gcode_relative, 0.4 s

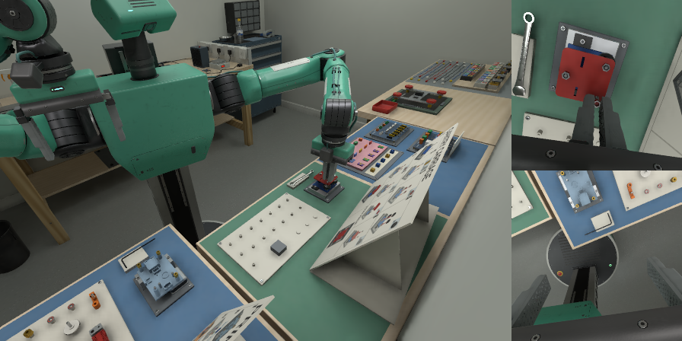R 363 -177 341, 0 0 -100, 0 -100 0, 110. L 456 387 77, 0 0 -100, 95 30 0, 7. Camera 891 -115 556, -71 40 -58, 52 85 -5

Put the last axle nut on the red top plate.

T2 G91 G1 X0.1 Y-0.4 Z-8.6 A0.0 B0.0 C0.0 S0.4
